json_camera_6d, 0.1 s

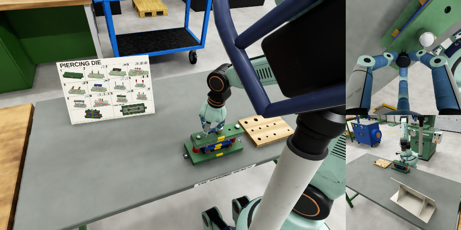R 141 60 777, -4 68 73, 54 63 -56, 22, tips 0 -20 146, 16 10 146, -16 10 146. Base. Camera 759, 3 -69 -73
{"arm": {"position": [0.141, 0.060, 0.777], "rotation": [0.842, -0.366, 0.395, 0.537, 0.632, -0.559], "gripper": 0.022, "thumb": [0.000, -0.020, 0.146], "index": [0.016, 0.010, 0.146], "middle": [-0.016, 0.010, 0.146]}, "base": [0.000, 0.000, 0.000]}

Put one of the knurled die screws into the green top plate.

{"arm": {"position": [0.141, 0.067, 0.784], "rotation": [0.843, -0.366, 0.395, 0.537, 0.632, -0.559], "gripper": 0.007, "thumb": [0.000, -0.009, 0.142], "index": [0.003, 0.002, 0.139], "middle": [-0.003, 0.002, 0.139]}, "base": [0.000, 0.000, 0.000]}
